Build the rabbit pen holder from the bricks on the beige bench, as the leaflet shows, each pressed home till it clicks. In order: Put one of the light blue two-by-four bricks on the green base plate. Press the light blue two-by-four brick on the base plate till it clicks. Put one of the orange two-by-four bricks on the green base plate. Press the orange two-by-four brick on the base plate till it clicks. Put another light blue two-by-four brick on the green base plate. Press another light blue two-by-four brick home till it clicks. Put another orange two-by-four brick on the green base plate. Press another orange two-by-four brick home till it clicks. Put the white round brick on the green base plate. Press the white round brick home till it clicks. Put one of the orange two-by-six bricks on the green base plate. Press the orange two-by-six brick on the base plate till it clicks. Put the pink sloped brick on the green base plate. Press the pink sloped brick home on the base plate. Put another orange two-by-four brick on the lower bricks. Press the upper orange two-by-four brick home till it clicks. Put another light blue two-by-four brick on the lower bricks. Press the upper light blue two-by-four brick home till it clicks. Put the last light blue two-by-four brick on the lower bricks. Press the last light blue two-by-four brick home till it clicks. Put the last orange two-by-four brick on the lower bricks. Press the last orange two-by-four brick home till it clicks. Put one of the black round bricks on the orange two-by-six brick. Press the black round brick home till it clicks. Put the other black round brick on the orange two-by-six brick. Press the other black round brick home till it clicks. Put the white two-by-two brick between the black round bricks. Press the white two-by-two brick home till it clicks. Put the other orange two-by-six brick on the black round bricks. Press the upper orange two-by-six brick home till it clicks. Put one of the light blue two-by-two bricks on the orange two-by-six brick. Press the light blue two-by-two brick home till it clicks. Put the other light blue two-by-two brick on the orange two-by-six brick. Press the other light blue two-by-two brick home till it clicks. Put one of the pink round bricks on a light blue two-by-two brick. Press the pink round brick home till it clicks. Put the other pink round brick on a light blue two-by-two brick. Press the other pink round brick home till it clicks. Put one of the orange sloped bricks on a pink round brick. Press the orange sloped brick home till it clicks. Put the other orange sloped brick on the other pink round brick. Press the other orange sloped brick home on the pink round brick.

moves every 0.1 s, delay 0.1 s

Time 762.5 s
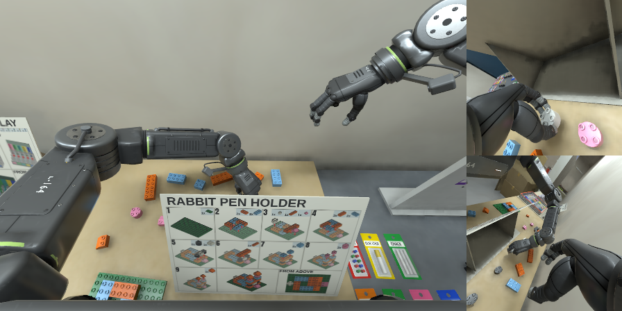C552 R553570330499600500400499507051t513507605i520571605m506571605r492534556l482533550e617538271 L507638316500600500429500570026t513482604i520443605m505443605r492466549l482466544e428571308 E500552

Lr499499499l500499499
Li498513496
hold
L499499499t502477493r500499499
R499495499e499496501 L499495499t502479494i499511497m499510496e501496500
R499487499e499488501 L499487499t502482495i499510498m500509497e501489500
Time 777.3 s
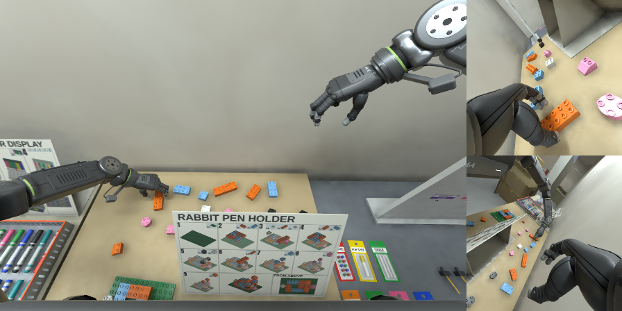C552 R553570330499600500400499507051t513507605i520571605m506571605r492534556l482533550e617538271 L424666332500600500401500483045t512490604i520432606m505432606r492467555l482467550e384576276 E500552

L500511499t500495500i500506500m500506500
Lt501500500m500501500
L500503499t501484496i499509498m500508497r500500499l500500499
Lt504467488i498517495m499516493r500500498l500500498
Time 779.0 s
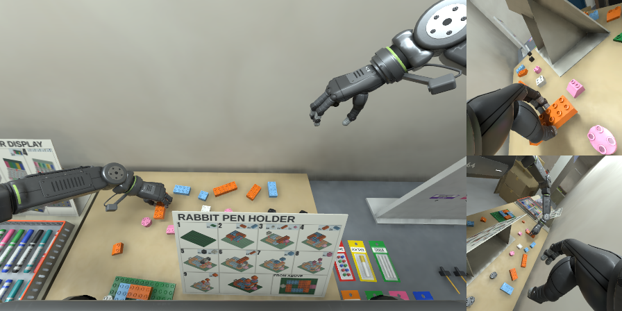C552 R553570330499600500400499507051t513507605i520571605m506571605r492534556l482533550e617538271 L434661319500600501400500500027t512482604i520443606m505443605r492466548l482465543e380571272 E500552

L519498472499508499500t503472491i498513496m499513495r500499499
Lt503474491
L505499493t502476492i498512496m500512495
L502499497500501500500t502477493
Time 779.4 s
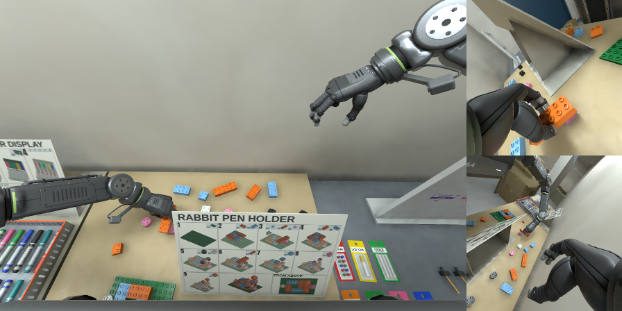C552 R553570330499600500400499507051t513507605i520571605m506571605r492534556l482533550e617538271 L441660308500600500401500511026t512481604i520443606m505443606r492464547l482465543e379570271 E500552

Lt502479494i499511497m499511496
Lt502479494i499510497m499510496
Lt502481495i499509498m499509497
L500498499t502483496i500508498m500508497
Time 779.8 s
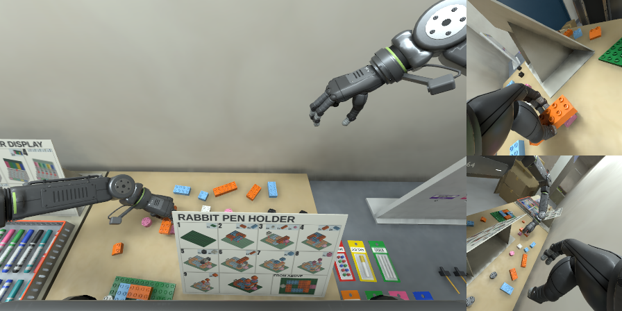C552 R553570330499600500400499507051t513507605i520571605m506571605r492534556l482533550e617538271 L442660308500600500401500512026t512482604i520443605m505443605r492464547l482465543e379570271 E500552

L500490499t501484496
L500481499t501483496i499509498
L500478499t501480495m500509497
L500481499t502477493i498511497m499511496
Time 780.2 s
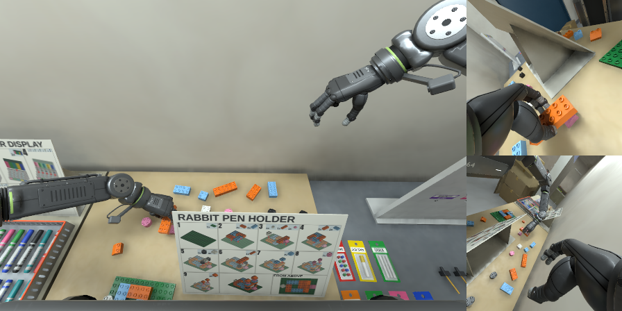C552 R553570330499600500400499507051t513507605i520571605m506571605r492534556l482533550e617538271 L442658308500600500401500512027t512482604i520443606m505443605r492464547l482465543e379568271 E500552

L500488499t502476493
Lt502477493
hold
hold
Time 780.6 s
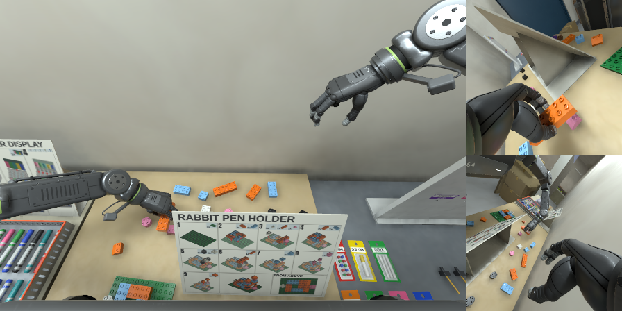C552 R553570330499600500400499507051t513507605i520571605m506571605r492534556l482533550e617538271 L442653308500600500401500512026t512482604i520443606m505443605r492464547l482465543e377566269 E500552

B499500501
B495501510
B487502526
Lt502479494 B479503543
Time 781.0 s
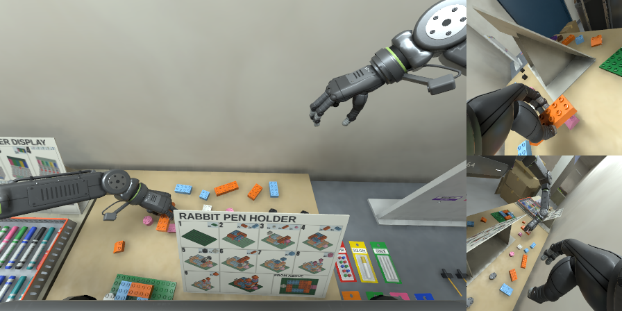C552 R553571330499600500400499507051t513507605i520571605m506571605r492534556l482533550e617538269 L442653307500600500401500512026t512481604i520442606m505443605r492464547l482465543e377566270 E500552

B472503556
B469503563
B469503562
Lm500510497 B472503555
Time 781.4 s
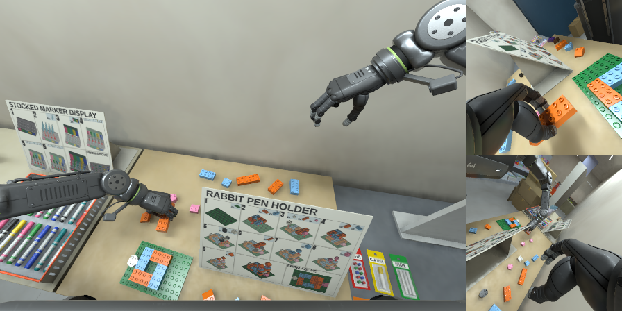C552 R553570330500600500400500507051t513507605i520571605m506571605r492534556l482533550e620538269 L442653307500600500401500512026t512482604i520443606m505443605r492464547l482465543e379566274 E500552

B478503543
B487502527
Lt501481495i499510497
Lm500509496
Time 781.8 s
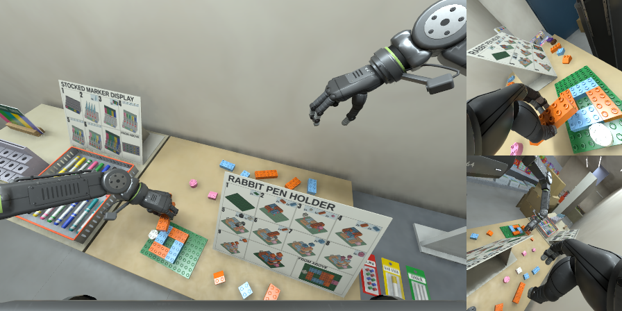C552 R553570331500600500400500507051t513507605i520571605m506571605r492534556l482533550e618538272 L442653309500600500401500512026t512481604i520443606m505443606r492464547l482465543e378567271 E500552

hold
hold
Lt502478494i499510497m500510497
Lt503476493i499511497m499511496
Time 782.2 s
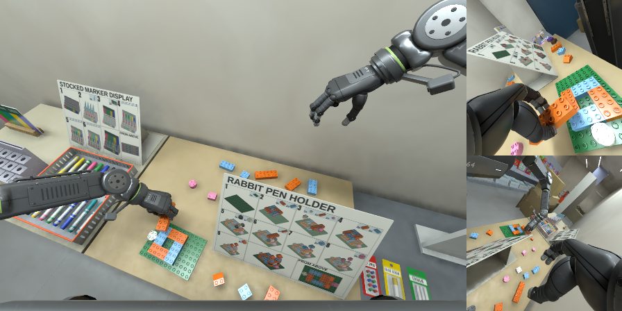C552 R553570330499600500400499507051t513507605i520571605m506571605r492534556l482533550e617538270 L442653307500600500401500512026t512482604i520443605m505443605r492464547l482465543e377566269 E500552

hold
Lt503477493
Lt502478494m500511496
hold
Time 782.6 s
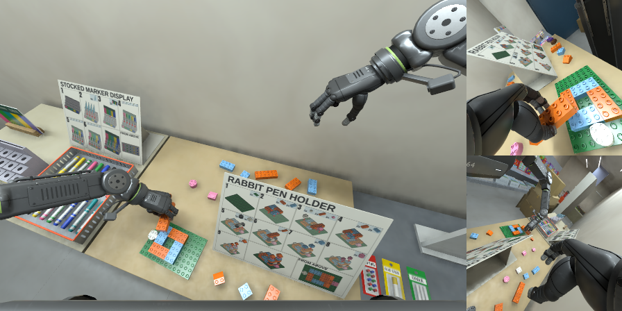C552 R553570330499600500400499507051t513507605i520571605m506571605r492534556l482533550e617538271 L442653308500600500401500512026t512482604i520443605m505443605r492464547l482465543e377566269 E500552

hold
L510499485500504500500
L521500471500508500500
L532500457500513500500t502479494i499510497m499510496
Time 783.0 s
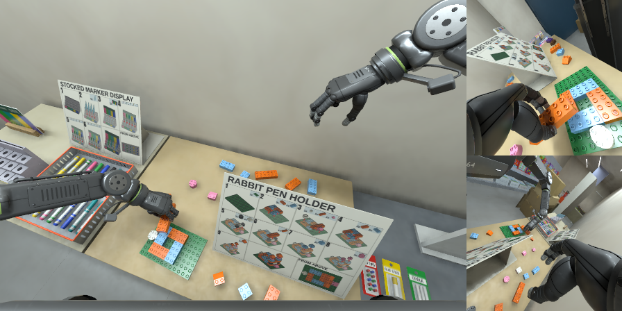C552 R553570330499600500400499507051t513507605i520571605m506571605r492534556l482533550e617538271 L443653306500600500401500514026t512482604i520443605m505443605r492464547l482465543e378566269 E500552

L537501449500516500500
L538506447500518500500
L535512450500517500500e514513518
L525517464500512500500t503477493i498511497
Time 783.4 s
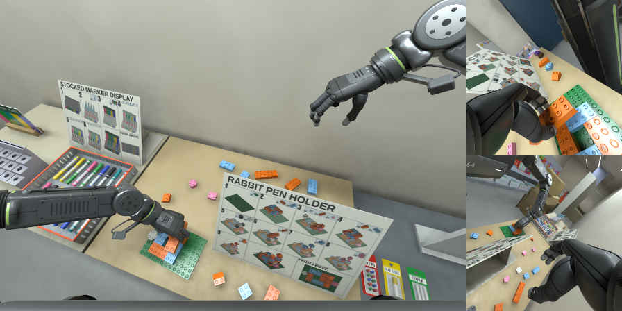C552 R553570330499600500400499507051t513507605i520571605m506571605r492534556l482533550e617538271 L455654290500600500405499531026t512482604i520443605m505443605r492464547l482465543e379568271 E500552

L515519480500507499500
L506516491
L502511496
L500505498500501500500
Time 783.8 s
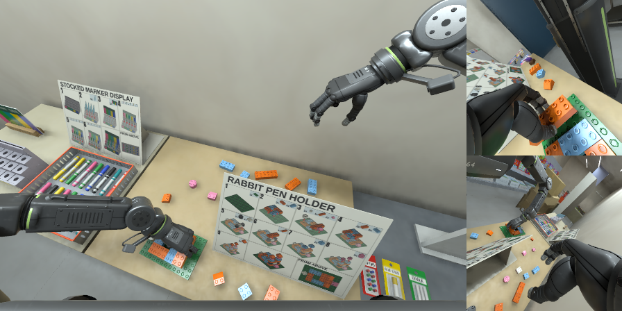C552 R553570330499600500400499507051t513507605i520571605m506571605r492534556l482533550e617538271 L460660283500600500408500539026t512481604i519443605m505443605r492464547l482465543e383573275 E500552

hold
hold
hold
L501499499500502500500
L502500498500503501500
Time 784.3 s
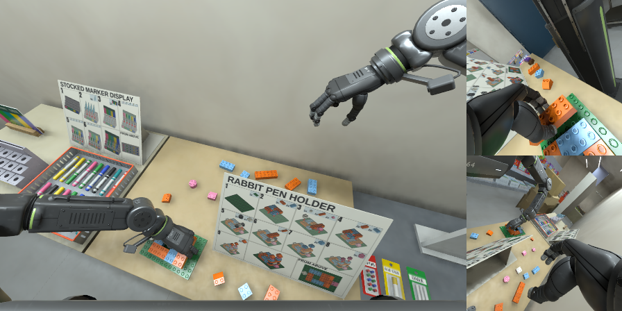C552 R553570330499600500400499507051t513507605i520571605m506571605r492534556l482533550e617538271 L460661283500600500408500540026t512481604i519443605m505443605r492464547l482465543e383573276 E500552

L503505497501503504500
L503511497503502508500
L503514497504501510500
L503514497505500511500
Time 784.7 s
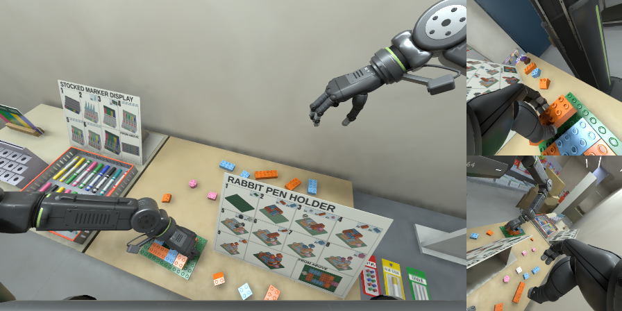C552 R553570330499600500400499507051t513507605i520571605m506571605r492534556l482533550e617538271 L461663282495600502410495543026t512481604i519443605m505443605r492464547l482465543e385574278 E500552

L502511498504500508500
L502508499
L501506499
L500505499t501482496i500509498m500508498
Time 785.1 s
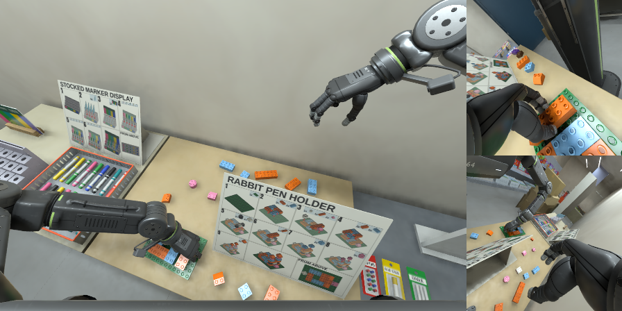C552 R553570330499600500400499507051t513507605i520571605m506571605r492534556l482533550e617538271 L461667282486599505411485543026t512481604i519443605m505443605r492464547l482465543e388577281 E500552

Lt500494499i500503499m500503499
Lt500501500i500499500m500499500
Li499498500m500498500
Lt500501500i500498500m500498500
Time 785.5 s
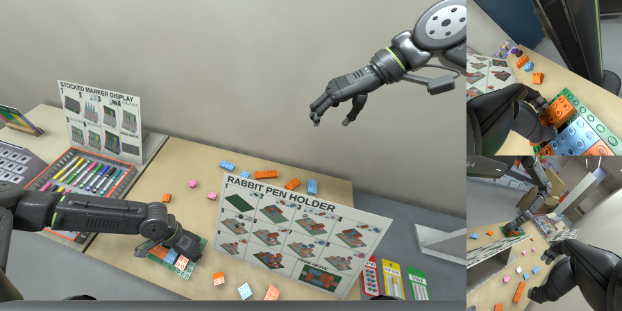C552 R553570330499600500400499507051t513507605i520571605m506571605r492534556l482533550e617538271 L461668282486599506411485542029t512484605i520442605m505442605r492464547l482465543e389578281 E500552

Lt500501500i500497500m500497500
Lt500503500i500496500m500496500
Lt500504499
hold
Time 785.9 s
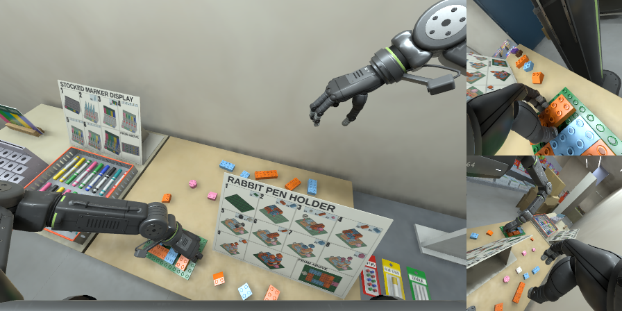C552 R553570330499600500400499507051t513507605i520571605m506571605r492534556l482533550e617538271 L461668282486599506411485542035t512485605i519438605m505438605r492464547l482465543e389578281 E500552

Lt500503500
hold
hold
Lt501503500i500498500m500497500r500500501l500500501
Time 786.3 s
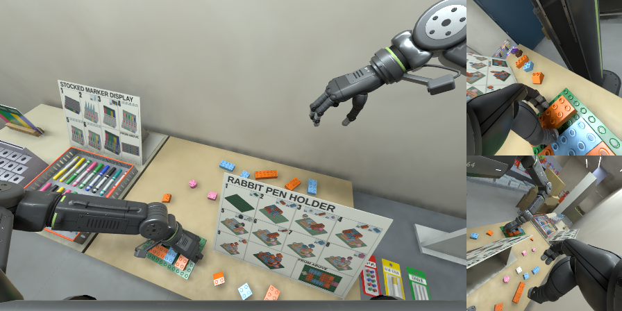C552 R553570330499600500400499507051t513507605i520571605m506571605r492534556l482533550e617538271 L461668282486599506411485542038t512488604i519437605m505437605r492464547l482465543e389578281 E500552

L501499499r500503503l500501503
L502498498501500501500r500502505
L502499498504499507500t500501500r500501503l501502503
L500500499506498513500t500498500r500500502l501501503
L498500501507497514500t500497500r500500502l501501502
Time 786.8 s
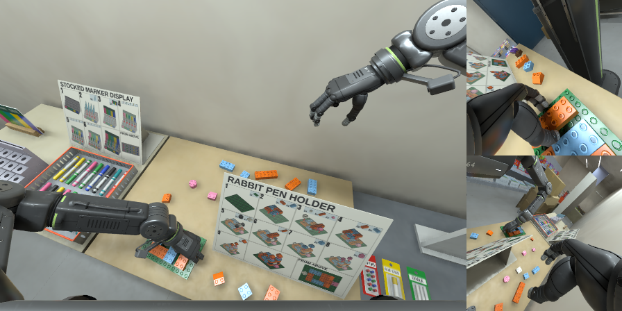C552 R553570330499600500400499507051t513507605i520571605m506571605r492534556l482533550e617538271 L461668282484599507411483542043t513490604i519435605m505434605r492466551l482467546e389578281 E500552

L496499502506498512500
L494498503r500500502l500500501
L493499503l500500501
L493499502501500500500r500500502l500500501
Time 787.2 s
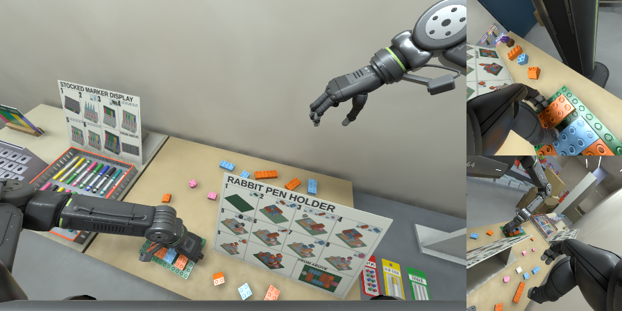C552 R553570330499600500400499507051t513507605i520571605m506571605r492534556l482533550e617538271 L460668283471595512413468538041t513488604i519435605m505434605r492467553l482468549e391580283 E500552

L494500502500500499500
L495500501
L496500501
hold
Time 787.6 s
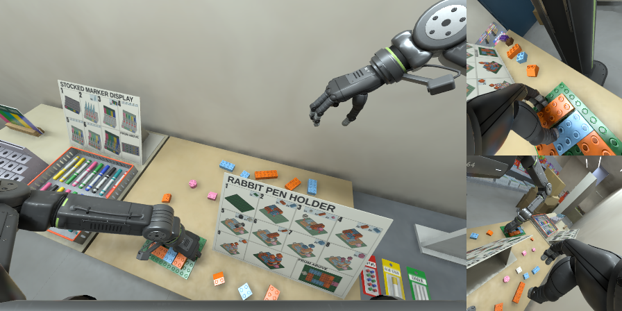C552 R553570330499600500400499507051t513507605i520571605m506571605r492534556l482533550e617538271 L458668284471595513413468538040t513487604i519435605m505434605r492467555l482468550e390579282 E500552

hold
hold
L498500499
L497500500
L496500500
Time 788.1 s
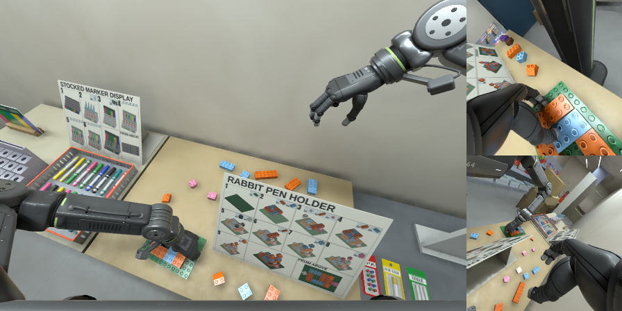C552 R553570330499600500400499507051t513507605i520571605m506571605r492534556l482533550e617538271 L457668284471595513413468538040t513487604i519435605m505434605r492467555l482468550e390578282 E500552

L496499501
hold
L498500500i501500500
hold
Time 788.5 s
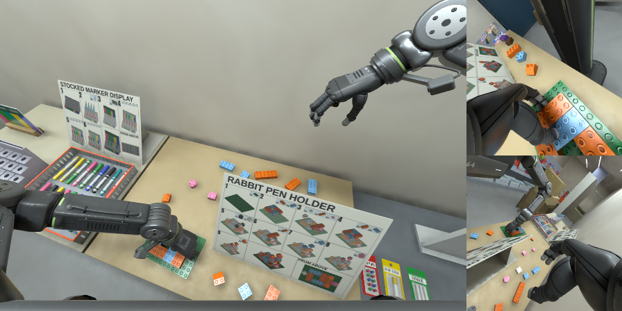C552 R553570330499600500400499507051t513507605i520571605m506571605r492534556l482533550e617538271 L456667285471595513413468538041t513487604i519434605m505434605r492467555l482468550e389578281 E500552

L499500499
hold
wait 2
L501499499e502498504
L502497498500500499500
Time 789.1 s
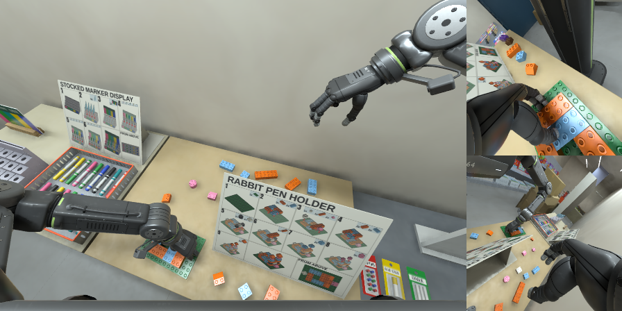C552 R553570330499600500400499507051t513507605i520571605m506571605r492534556l482533550e617538271 L456668285471595513413468538041t513487604i520434605m505434605r492467555l482468550e389578281 E500552

L501489499
L497481500499500497500t500503500i500497500m500497500
L490481503496500493500t500505500i500495500m500495500
L484487505494500488500
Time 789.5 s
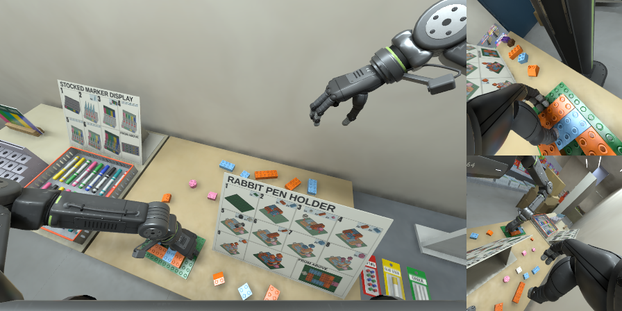C552 R553570330499600500400499507051t513507605i520571605m506571605r492534556l482533550e617538271 L456665284472595513413469538042t513488604i520434605m505433605r492467555l482468550e388575281 E500552

L480495508493500485500
L480500509494499484500
L486504507496499489500
L492506504
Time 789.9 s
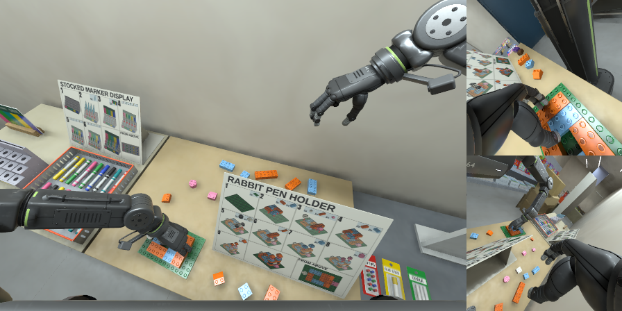C552 R553570330499600500400499507051t513507605i520571605m506571605r492534556l482533550e617538271 L451662286486599505410485540050t513492604i520429605m505429605r492467555l482468550e382570276 E500552

L497507501
L499509500500500499500
L500513499
L500517499
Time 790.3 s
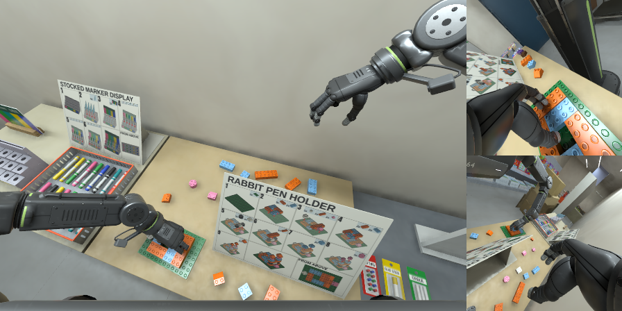C552 R553570330499600500400499507051t513507605i520571605m506571605r492534556l482533550e617538271 L449664288492600504409491540050t513492604i520429605m505429605r492467555l482468550e382571275 E500552

L499520499i499499500
L498522500i499498500
L496521500i499497501m501497502
L499501501500500500500t500498500i500497501m501497503
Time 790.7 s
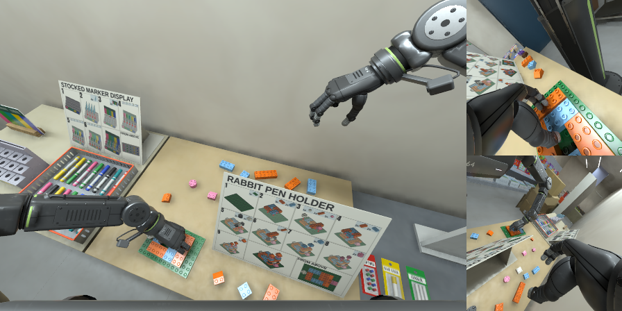C552 R553570331499600500400499507051t513507605i520571605m506571605r492534556l482533550e617538272 L450666288495600503409494540047t513492604i520433604m505433603r492467555l482468550e382573276 E500552

Li500496502m501496504
Lm501496503
Li499496501m500496502
Lm500496502
